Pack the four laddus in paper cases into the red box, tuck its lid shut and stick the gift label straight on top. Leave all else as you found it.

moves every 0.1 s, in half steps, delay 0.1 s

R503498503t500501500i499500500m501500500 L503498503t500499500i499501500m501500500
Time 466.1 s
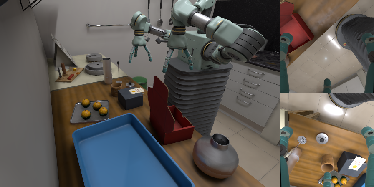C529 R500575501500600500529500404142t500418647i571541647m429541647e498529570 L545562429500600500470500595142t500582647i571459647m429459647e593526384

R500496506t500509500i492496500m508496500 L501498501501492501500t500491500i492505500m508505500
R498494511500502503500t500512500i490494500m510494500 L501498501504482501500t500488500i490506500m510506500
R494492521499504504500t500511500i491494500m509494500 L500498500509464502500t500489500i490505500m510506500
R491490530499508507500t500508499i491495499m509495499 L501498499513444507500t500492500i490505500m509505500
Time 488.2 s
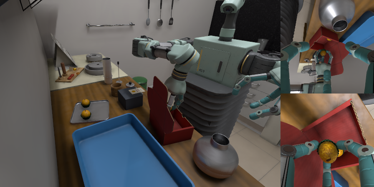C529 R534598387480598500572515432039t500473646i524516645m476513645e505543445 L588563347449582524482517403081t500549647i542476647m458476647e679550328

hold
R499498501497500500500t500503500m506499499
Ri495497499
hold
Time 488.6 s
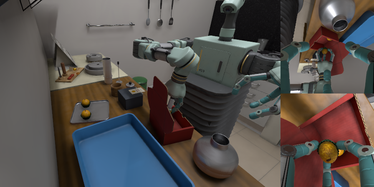C529 R533599385480598499572514432039t500473646i524516645m477513646e505545443 L588563347449582524482517403081t500549647i542476647m458476647e679550328

Rt500503499
R496510502m505498498
R490526499
R486550501
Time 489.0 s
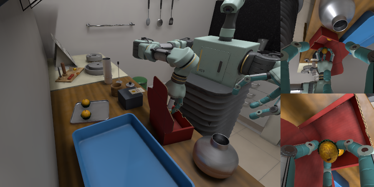C529 R533600385480598499572514432039t500473646i524515646m477513646e505545444 L588563347448582524482517403081t500549647i542476647m458476647e679550328

R484568499500498500500
R489572500
R492566500
R494546503
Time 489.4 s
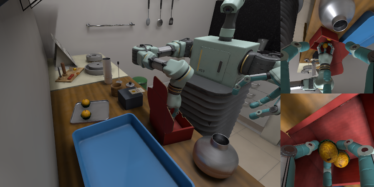C529 R531613384480598499573514433039t500473646i524515646m478513646e504553444 L588563347449582524482517403081t500549647i542476647m458476647e679550328

R497530503
R499512504
R500504503
hold
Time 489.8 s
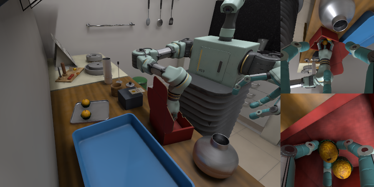C529 R530618384480598499573514433039t500473646i524515646m478513645e504559445 L588563347449582524482517403081t500549647i542476647m458476647e679550328

Ri494498498
hold
Rt500502499i495498498m504499499
Rt500501500i498499500m502499500
Rt500499500i501500500m499500500
Rt500498500i502501500m498501500
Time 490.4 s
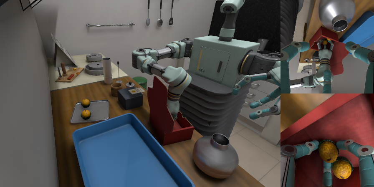C529 R530619384480598499573514433039t500473646i524516646m477513646e504559445 L588563347448582524482517403081t500549647i542476647m458476647e679550328

Rt500497500i503501500m497502500
Rt500496500i503502500m497502500
Rt500490500i508504500m492505500
Ri506503500
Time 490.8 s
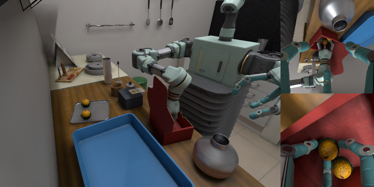C529 R530618384480598499573514433047t500469646i528517646m474515646e504559445 L588563347449582524482517403081t500549647i542476647m458476647e679550328

Rm494504500
hold
Ri501500500
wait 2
R503486503
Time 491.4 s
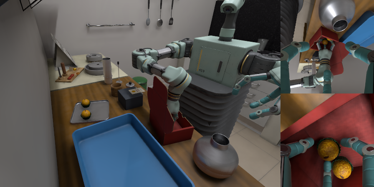C529 R530618384480598499573514433062t500461646i533520646m467520646e504559445 L588563347449582524482517403081t500549647i542476647m458476647e679550328

R504470504
R507440504
R509416508
R509400522500494500500
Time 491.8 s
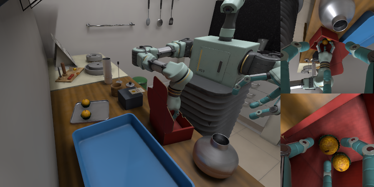C529 R531612385480598499573514433062t500461646i533520646m467520646e504555444 L588563347449582524482517403081t500549647i542476647m458476647e679550328

R507398545501488501500
R502410581503476503500
R497424612503466503500
R491438633503460503500
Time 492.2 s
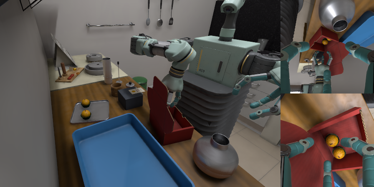C529 R532594394479598498579515441062t500461646i533520646m467520646e502542449 L588563347448582524482517403081t500549647i542476647m458476647e679550328

R484446638503458503500e456468612
R461460625504458504500
R433474607506458503500
R398488583506460503500
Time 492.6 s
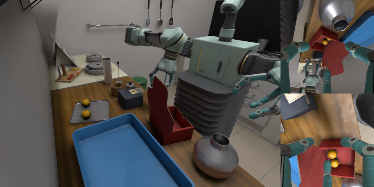C529 R527585417478597493592518464062t500461646i533520646m467520646e493535470 L588563347448582524482517403081t500549647i542476647m458476647e679550328

R372498567504460504500
R356506555505462507500
R353508547505462507500
R357512525505464507500
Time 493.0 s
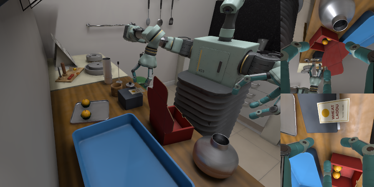C529 R503585429478597490597521489062t500461646i533520646m467520646e489535497 L588563347448582524482517403081t500549647i542476647m458476647e679550328

R360518501503464506500
R366526468503466506500
R368532443502468507500
R371536424503470508500
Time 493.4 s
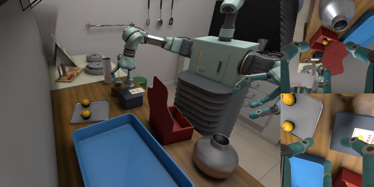C529 R480588429478597488597523508062t500461646i533520646m467520646e488538507 L588563347448582524482517403081t500549647i542476647m458476647e679550328

R372538420503470508500
R378538420503472508500
R382538424502472507500
R398544433500476506500
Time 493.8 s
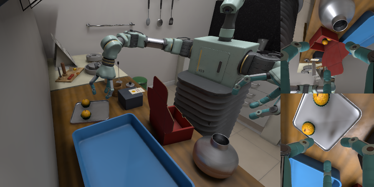C529 R453597414477596486592527529062t500461646i533520646m467520646e488542492 L588563347449582524482517403081t500549647i542476647m458476647e679550328

R416552444500482506500
R445554460499490504500
R471546476500494503500
R491528489
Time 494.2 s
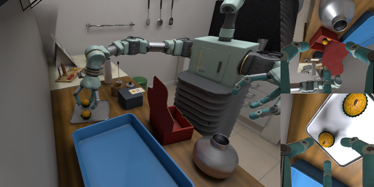C529 R438605405476596484588528538062t500461646i533520646m467520646e490549475 L588563347449582524482517403081t500549647i542476647m458476647e679550328

R500512494
R503502500499500501500
hold
hold
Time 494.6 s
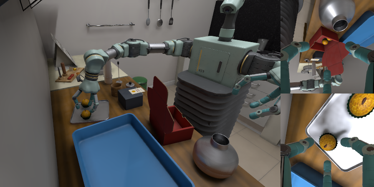C529 R437609403476596484587529539062t500461646i533520646m467520646e490551472 L588563347448582524482517403081t500549647i542476647m458476647e679550328

R500512497t500501500i499499500m500499500
R497528494t500505500i496497500m503498500
R494544489
R493548490t500505500i496498500
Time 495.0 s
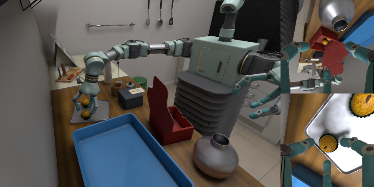C529 R437612402476596484587529539057t500464646i532518646m468519646e491553471 L588563347448582524482517403081t500549647i542476647m458476647e679550328

R494540492t500504500i496498500m503498500
R497522497t500504500i500500501m503498500
R500508500t500504500i501501500m503498500
R503500503t500504500i502501500m503498500
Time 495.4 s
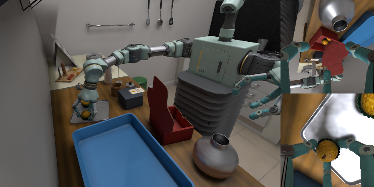C529 R435619400476596484587529539049t500469646i529517647m471516646e492558467 L588563347449582524482517403081t500549647i542476647m458476647e679550328

Rt500504500m503498501
Rt500504500m503498501
Rt500499500m504498500
R502496504t500501500i499499500m501499500
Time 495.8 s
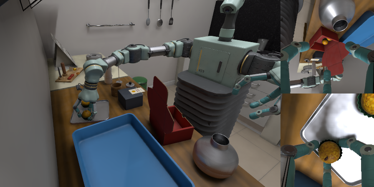C529 R435619400476596484587529539046t500473647i530518646m474515647e492558467 L588563347448582524482517403081t500549647i542476647m458476647e679550328

R502486504t500504499i495497499m505497498
R504472504t500506498i492495498m507496497
R512454508
R526440513501502499500t500505499i492496498m507497498
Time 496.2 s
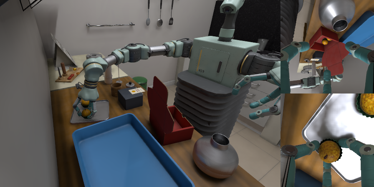C529 R436617400476596484587529539042t500474646i529517646m476514646e492557467 L588563347449582524482517403081t500549647i542476647m458476647e679550328

R556434528503506497500t500505499
R588436540504508496500
R614442554505510494500i493496498m506497498
R628448559508512491500
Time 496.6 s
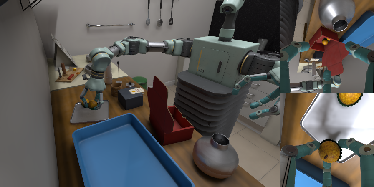C529 R447605405476596486589527537041t500475646i528517646m476513646e489549476 L588563347449582524482517403081t500549647i542476647m458476647e679550328

R637450561507512490500
R638452560507512490500
R638452560508512491500
R638454560510512490500
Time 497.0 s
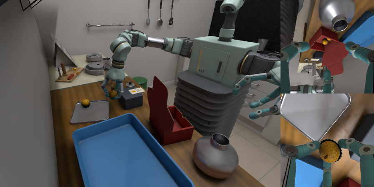C529 R468597415480597491592522532040t500475646i528517646m477513646e488541491 L588563347448582524482517403081t500549647i542476647m458476647e679550328

R641458557510514490500
R644462557510514490500
R645468552511514491500
R646470551512514490500
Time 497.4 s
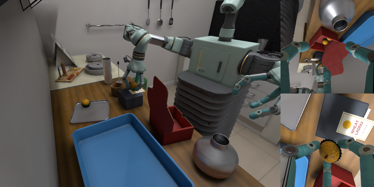C529 R498589427484599499596515524040t500475646i527516646m477513646e489534496 L588563347449582524482517403081t500549647i542476647m458476647e679550328

R643472545512516490500
R639476536511516491500
R621488505511516491500
R599504466511514491500
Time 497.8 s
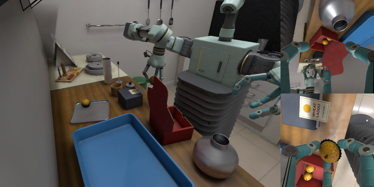C529 R523585434489599507598510515039t500475646i527516646m477513646e490531490 L588563347449582524482517403081t500549647i542476647m458476647e679550328

R572520417511514491500t500504498i496496499m504498499
R552534382512514492500
R540542363512516492500
R534544360511514494500
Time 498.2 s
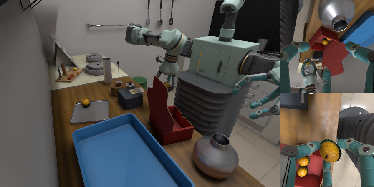C529 R536589418495599515600504506039t500476646i527516646m478513646e495533468 L588563347449582524482517403081t500549647i542476647m458476647e678550328

R526540372508512494500
R518536389506510497500
R507528422503508497500
R500518450
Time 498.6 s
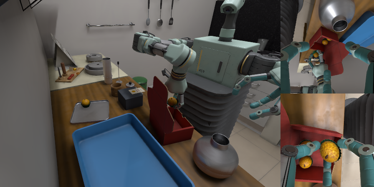C529 R541597395500597522600501498038t500476646i527515646m478513646e506538445 L588563347449582524482517403081t500549647i542476647m458476647e678550328

R495508479
hold
hold
hold
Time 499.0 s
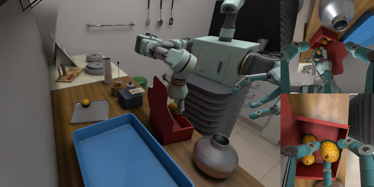C529 R541599391500597522600500497038t500476646i527515646m478513646e509539441 L588563347449582524482517403081t500549647i542476647m458476647e678550328

hold
R499514504
R493532507
R492556512
R493568513
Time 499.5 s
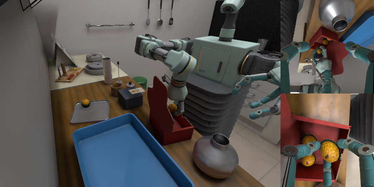C529 R540602391500598522600500497038t500476646i527515646m478513646e508541441 L588563347448582524482517403081t500549647i542476647m458476647e678550328

R496570513
R499560510i495498498m503497499
R502542507e497540500
R502526507
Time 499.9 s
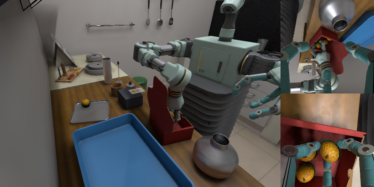C529 R539614393501598522600500497038t500476646i527515646m478513646e506550442 L588563347449582524482517403081t500549647i542476647m458476647e678550328

R502510504
hold
Ri497497499
hold
hold
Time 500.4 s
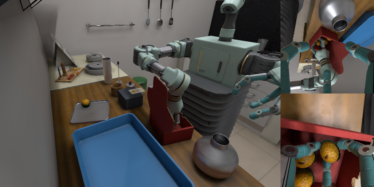C529 R539618393500598522600500497037t500476646i525515645m477512646e506554442 L588563347448582524482517403081t500549647i542476647m458476647e678550328

Rt500502499i499498499m502499499
Rt500501500i500501500m499500500
Rt500498500i501501500m499501500
Rt500497500i502502500m497502500
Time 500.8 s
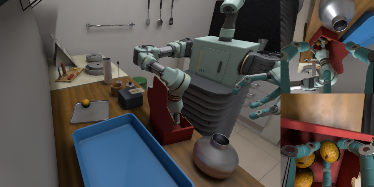C529 R539618393500598522600500497039t500475646i526516645m476512646e506553442 L588563347449582524482517403081t500549647i542476647m458476647e678550328

Rt500496500i503502500m497502500
Rt500490500i507504500m492505500
Rt500489501i507503501m492505501
Ri506503501m493505501
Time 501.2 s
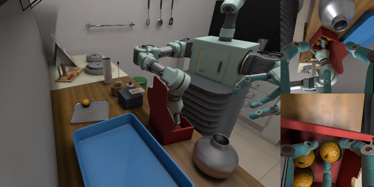C529 R540618393500598522600500497047t500470646i530518646m473514646e506553442 L588563347449582524482517403081t500549647i542476647m458476647e678550328

hold
Rt500498500
hold
Ri502500500
R500490503
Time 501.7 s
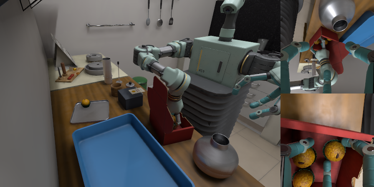C529 R539618393500598522600500497063t500461647i535520646m466519647e506553442 L588563347449582524482517403081t500549647i542476647m458476647e678550328

R501476501
R501452499i502501500
R501424496
R499410507499498501500i499500500
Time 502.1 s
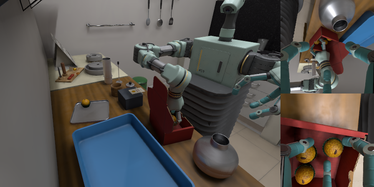C529 R540613392500598522600500497064t500461646i536521646m466519647e506551442 L588563347449582524482517403081t500549647i542476647m458476647e678550328

R494412530496496502500i498499500
R490434567493492502500
R486462607492488503500i498499500
R478486632490484505500
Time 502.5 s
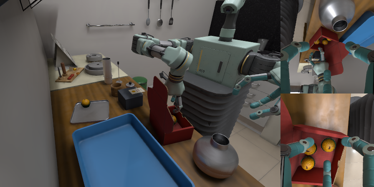C529 R538598399499598519600501501063t500461646i535520646m466519647e504540447 L588563347448582524482517403081t500549647i542476647m458476647e678550328

R467498641490482505500
R447500625490482505500
R417496598492484503500
R389492569493486505500
